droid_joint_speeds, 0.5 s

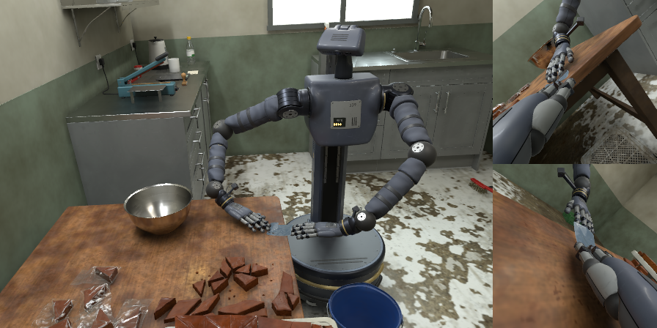R joints -42 60 12 93 -49 47 77, 330 -415 557, 23 23 -95, 56 77 32, 30, tips 55 104 74, 27 144 97, 5 154 102, -18 145 98, -39 122 85. L joints 70 0 -124 62 4 31 61, 418 -174 547, -11 -39 -91, 24 88 -41, 30, tips 55 -104 75, 27 -144 97, 4 -153 102, -18 -145 98, -40 -123 85. Torso joints 504. Camera 1585 -420 1433, -91 0 -42, 2 100 -5

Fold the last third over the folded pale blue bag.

[0.00, 0.00, 0.00, 0.00, 0.00, 0.00, 0.00, 0.71, 0.000, 0.000, 0.000, 0.000, 0.000, 0.000, -0.001, 0.000, 0.002, 0.000, 0.000, 0.000, 0.000, 0.000, 0.000, 0.15, -0.03, 0.00, 0.17, 0.03, -0.11, 0.11, 0.69, 0.000, 0.000, 0.000, 0.000, 0.000, 0.000, 0.000, 0.000, 0.000, 0.000, 0.000, 0.000, 0.000, 0.000, 0.000, 0.000]
